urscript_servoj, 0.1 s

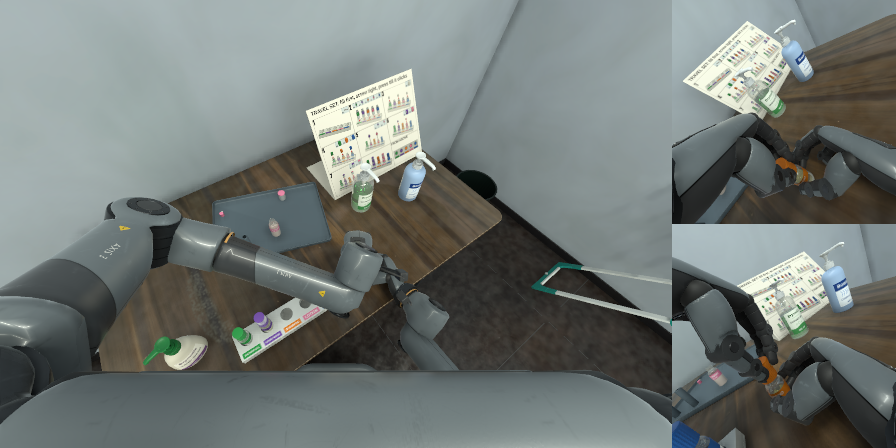R joints -22 18 -29 87 -38 16 114, 422 -64 39, 24 88 -40, 97 -26 1, 21, tips 16 27 124, 25 66 125, 6 64 124, -14 43 56. L joints 57 28 -101 109 13 -80 108, 422 -62 91, 0 3 -100, -100 8 0, 12, tips 17 -32 123, 24 -57 124, 6 -65 125, -13 -40 59. Torso joints 736. Base. Head 0 57. Camera 120 0 728, 55 0 -84, 0 -100 0
servoj([-0.3821, 0.3111, -0.5081, 1.5214, -0.6586, 0.2738, 1.9920]) # right
rq_move(198) # right
set_thumb([0.016, 0.027, 0.124]) # right
set_index([0.025, 0.066, 0.125]) # right
set_middle([0.006, 0.064, 0.124]) # right
set_ring([-0.014, 0.043, 0.056]) # right
servoj([0.9881, 0.4806, -1.7559, 1.8975, 0.2221, -1.3975, 1.8911]) # left
rq_move(222) # left
set_thumb([0.017, -0.032, 0.123]) # left
set_index([0.024, -0.057, 0.124]) # left
set_middle([0.006, -0.065, 0.125]) # left
set_ring([-0.013, -0.040, 0.059]) # left
set_torso([0.736])
set_base([0.000, 0.000, 0.0000])
set_head([-0.0016, 0.9941])

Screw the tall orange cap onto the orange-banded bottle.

servoj([-0.3815, 0.3122, -0.5092, 1.5221, -0.6585, 0.2737, 1.9935]) # right
rq_move(237) # right
set_thumb([0.022, 0.064, 0.108]) # right
set_index([0.023, 0.045, 0.118]) # right
set_middle([0.006, 0.046, 0.116]) # right
set_ring([-0.013, 0.043, 0.056]) # right
servoj([1.0938, 0.6235, -1.8578, 1.9473, 0.1608, -0.9852, 1.6102]) # left
rq_move(255) # left
set_thumb([0.020, -0.064, 0.109]) # left
set_index([0.023, -0.044, 0.118]) # left
set_middle([0.006, -0.046, 0.116]) # left
set_ring([-0.013, -0.041, 0.058]) # left
set_torso([0.735])
